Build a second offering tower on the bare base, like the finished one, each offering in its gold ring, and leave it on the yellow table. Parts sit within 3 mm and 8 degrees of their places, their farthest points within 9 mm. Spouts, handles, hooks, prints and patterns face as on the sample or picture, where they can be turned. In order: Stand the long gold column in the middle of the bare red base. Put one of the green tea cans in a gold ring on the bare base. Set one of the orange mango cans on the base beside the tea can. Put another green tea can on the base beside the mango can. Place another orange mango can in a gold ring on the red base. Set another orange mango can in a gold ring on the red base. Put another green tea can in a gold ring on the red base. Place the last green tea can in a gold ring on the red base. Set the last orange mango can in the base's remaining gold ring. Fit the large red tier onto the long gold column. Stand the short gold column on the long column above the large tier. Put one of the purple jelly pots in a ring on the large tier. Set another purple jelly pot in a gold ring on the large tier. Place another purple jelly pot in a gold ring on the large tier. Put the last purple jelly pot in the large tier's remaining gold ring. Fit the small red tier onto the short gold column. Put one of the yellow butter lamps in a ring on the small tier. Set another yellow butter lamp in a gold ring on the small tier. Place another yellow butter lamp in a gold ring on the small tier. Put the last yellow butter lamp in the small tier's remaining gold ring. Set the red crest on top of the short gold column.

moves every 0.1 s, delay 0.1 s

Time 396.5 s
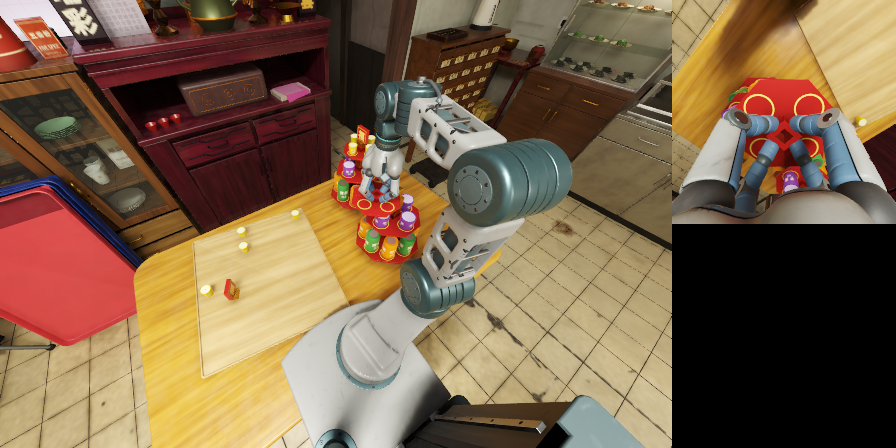C551 R534617376499600500440500580027t500477657i523500657m500524657r477500657e553549305

R542489531m502464477
R537499526500499499500m502464477
R529507520m502464476
R516511512m502464476
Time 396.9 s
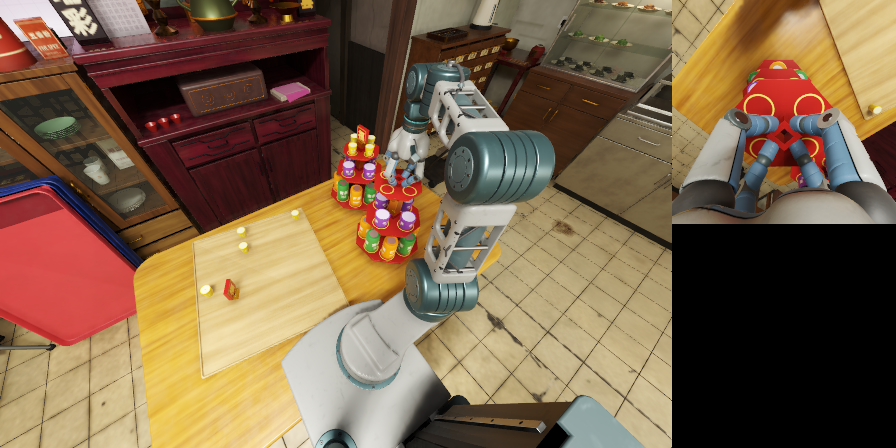C551 R550615387499600500438500579027t500477657i523500657m500524657r477500657e554550314

R506512506m502464477
R501508502m502464477
Rm502464477
R500500500501500500500m502464477
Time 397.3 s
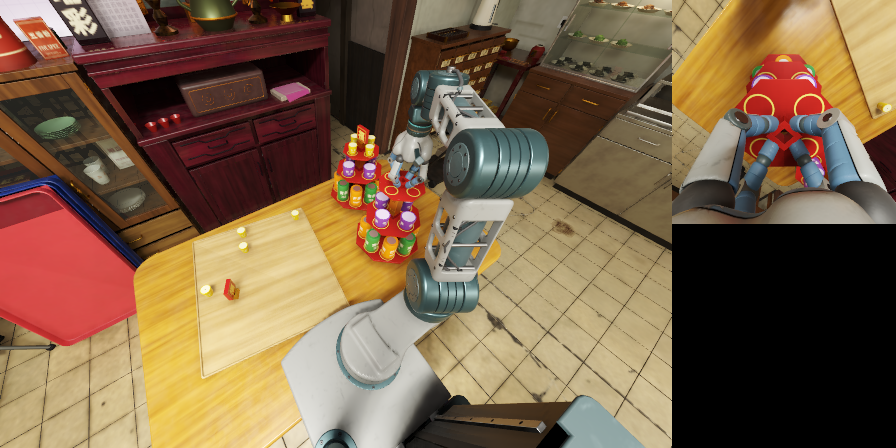C551 R553619389500600500438500579027t500477657i523500657m500523657r477500657e555551317

Rm502464477
Rm502464477
Rm502464477
R499501500m502464477
R499505500m502464477
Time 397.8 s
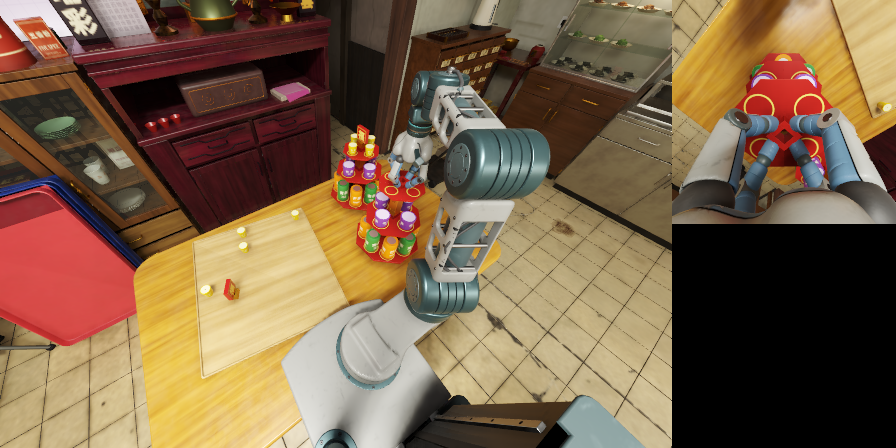C551 R553619389500600501438499579027t500477657i523500657m500523657r477500657e555551317

R499507500499500501500m502464477
R500507500m502464477
R501506500m502464477
R500506499m502464477
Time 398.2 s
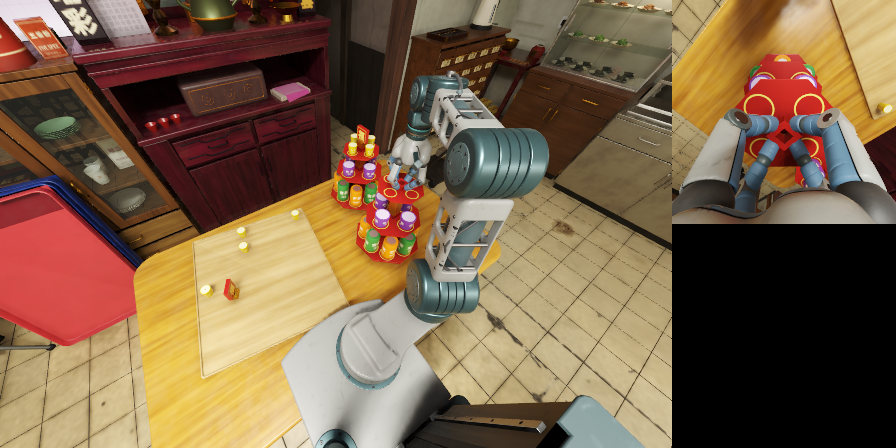C551 R553621389499600500438499579027t500477657i523500657m500523657r477500657e555551317

R499505499m502464477
R500502500t501523488m502464477
Rm502464477
Rm503464477
Rm503464477
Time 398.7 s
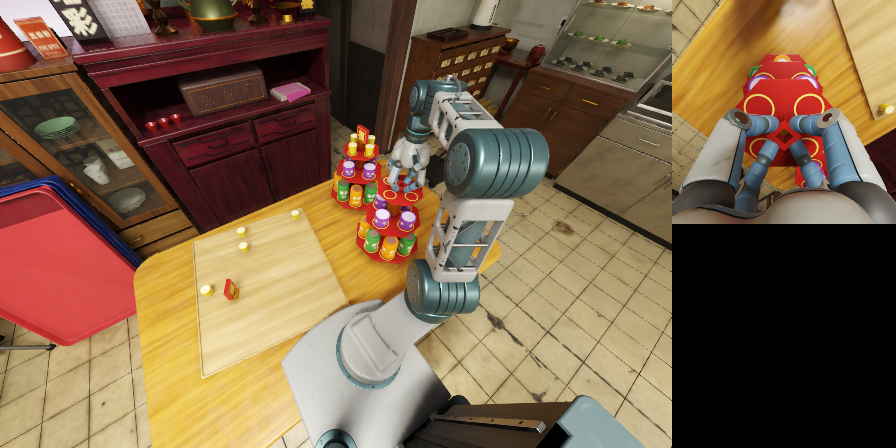C551 R553623389499600500438499579027t500477657i523500657m500523657r477500657e555551318

R500500500m503464477
R500505500m503464477
R500509500m503464477
R500512500m503464477
R500513500m503464477
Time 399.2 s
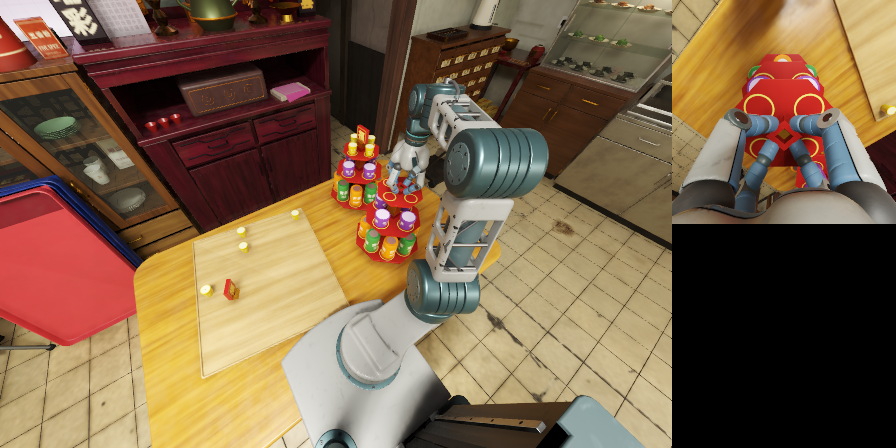C551 R553626389499600500438499579027t500477657i523500657m500523657r477500657e556551318

R499512499t501523488m503464477
R499509500t501523488m503464477
R500506500t501523488m503464477
R500504500t500518491i472500484m502472484r526500485
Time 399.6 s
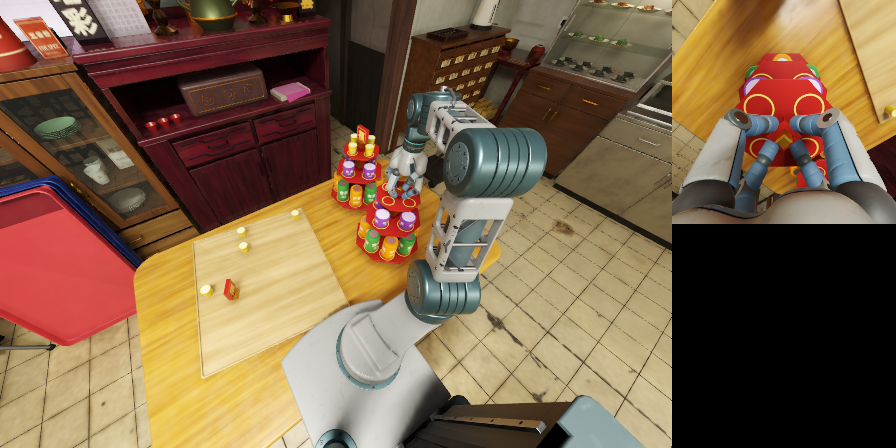C551 R553630389499600500438499579027t500477657i523500657m500523657r477500657e556551318

Rt500506498i490500496m501490496r509500496
Rt500499500i501500500m500501500r499500500
Rt500497500i503500500m500503500r497500500
Rt500495500i505500500m500505500r495500500
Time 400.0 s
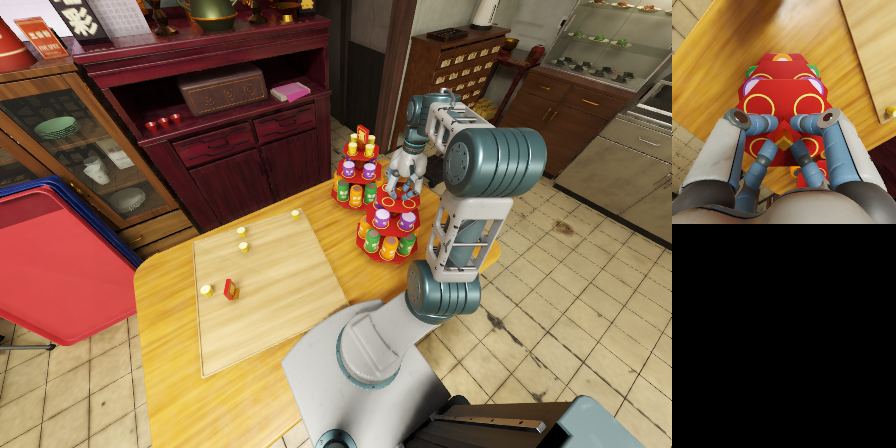C551 R553631389499600500438499579031t500475658i525500657m500525658r475500657e556552319

Rt500493500i507500500m500506500r493500500
Ri505500500m500505500r495500500
Rt500497500
Rm500501500
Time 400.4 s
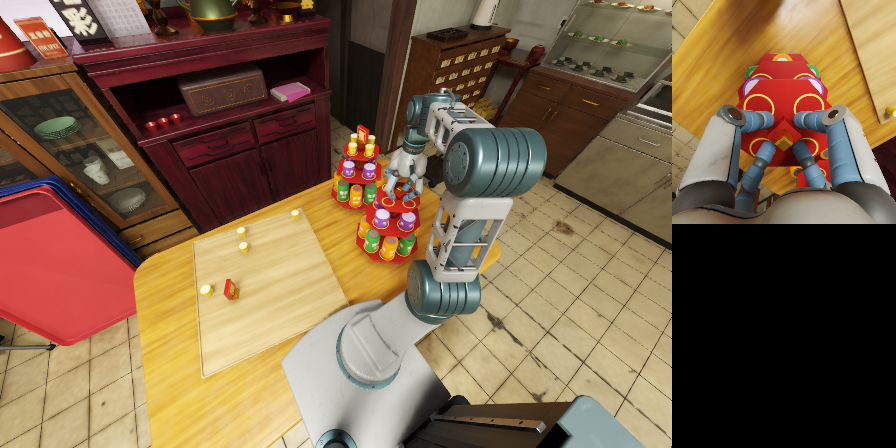C551 R553631389499600500438499579044t500468657i531500657m500531658r469500657e556552319

hold
Rr500500501
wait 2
R500496500
R500491500
R500481500
R499473500t500499500i501500500m500501500r498500500
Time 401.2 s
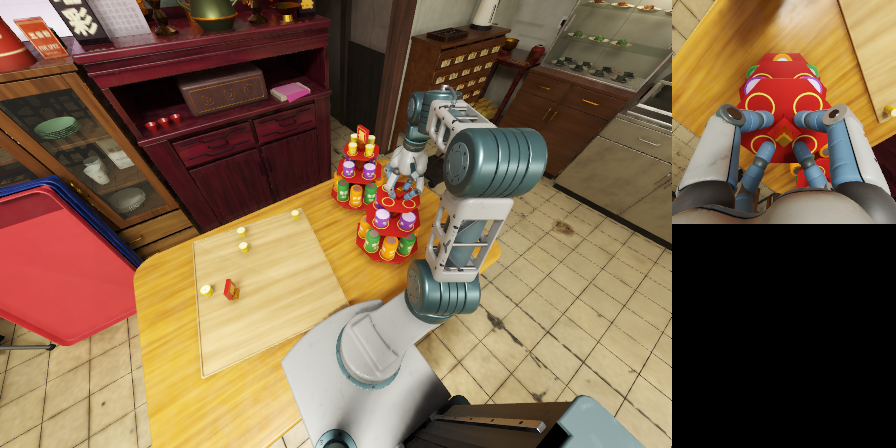C551 R553627389499600500438499579044t500468657i532500657m500532658r468500658e555551318

R495468502
R488469504t500499500i501500500e498501502
R475479507
R465492510
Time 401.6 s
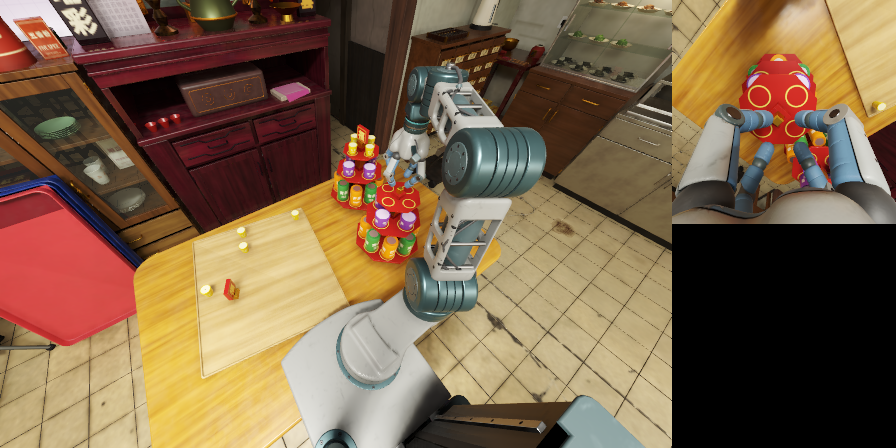C551 R549616390499600500438499579046t500467657i532500657m500532658r467500658e555551318

R455505514
R451515515500499500500
R451521514
R452524514
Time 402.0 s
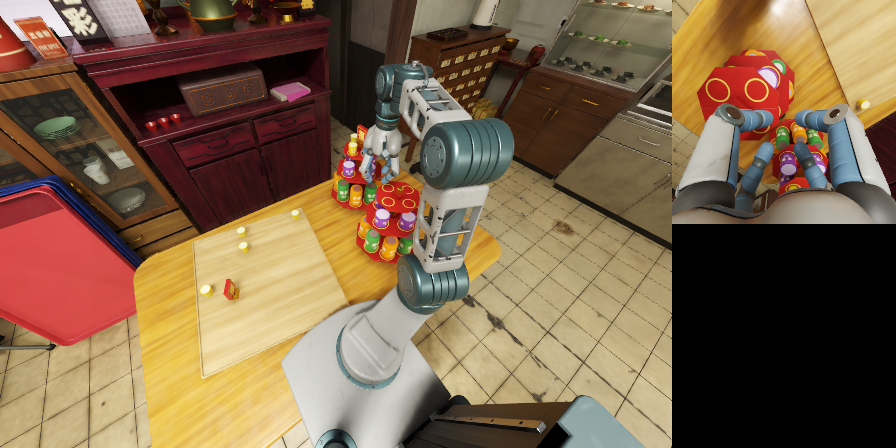C551 R528620397499600500438499578046t500467657i533500657m500533658r467500658e546552327

R454527514
R454528514
R455529513500499500500
R455529513
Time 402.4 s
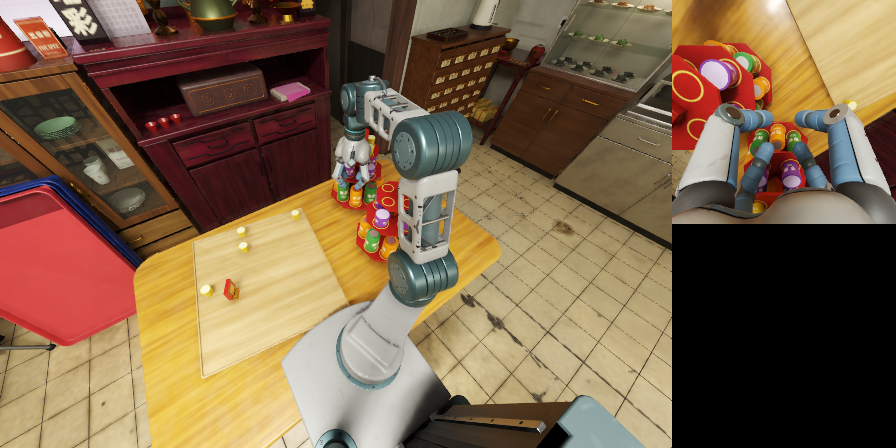C551 R511630402499600500438500578046t500467657i533500657m500533658r467500658e539554334

R456530513
R457531513501500500500
R457531513e473517523
R457532512
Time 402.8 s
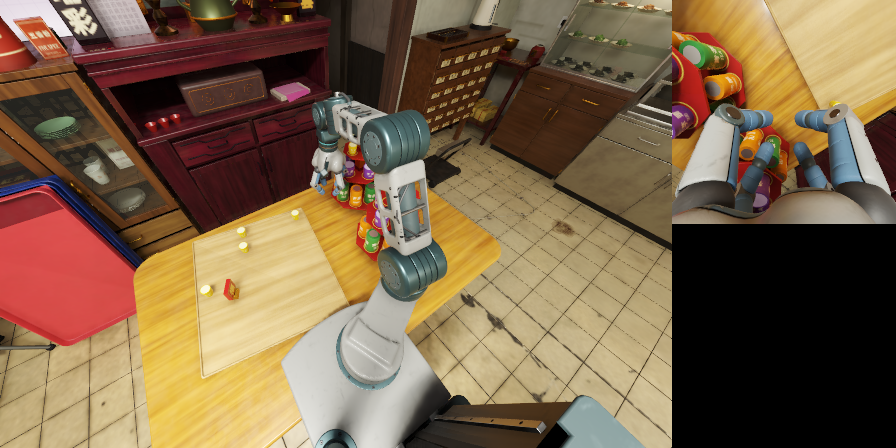C551 R492643407500600499437500578046t500467657i533500657m500533658r467500658e527559344

R458533512
R458534513501499500500
R459535512
R461536512
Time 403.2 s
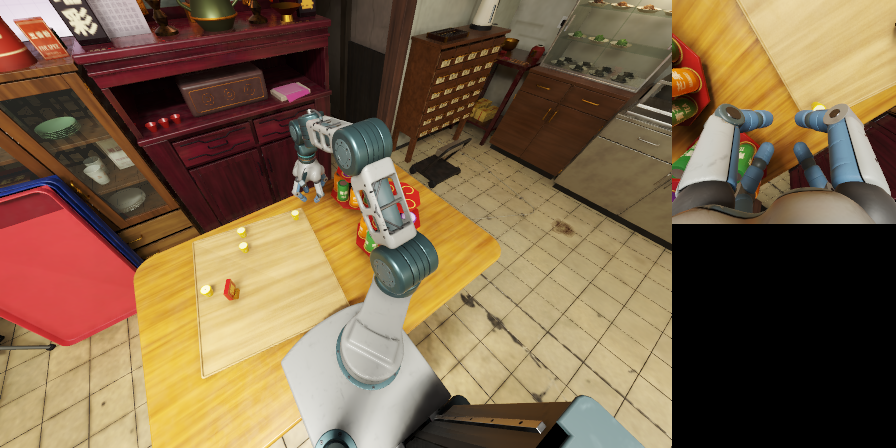C551 R474657412500600500436500577046t500467657i533500657m500533658r467500658e514568354

R463538511
R466540510
R473538508
R482534506
